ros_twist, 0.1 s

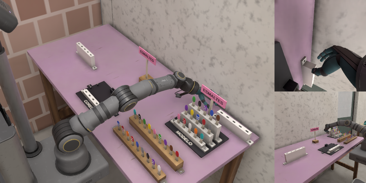R 726 -151 61, 5 -81 -58, 100 4 2, 34, tips 13 16 105, 18 62 106, 3 63 105. Base. Camera -174 -776 1046, 44 61 -66, 81 -59 0

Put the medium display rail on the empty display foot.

twist: {linear: {x: 0.011, y: -0.058, z: -0.021}, angular: {x: -0.20, y: 0.02, z: -0.11}}
gripper: {position: 0.034}
thumb: {thumb_x: 0.000, thumb_y: 0.000, thumb_z: 0.000}
index: {index_x: 0.000, index_y: 0.000, index_z: 0.000}
middle: {middle_x: 0.000, middle_y: 0.000, middle_z: 0.000}
cmd_vel: {linear: {x: 0.000, y: 0.000}, angular: {z: 0.00}}
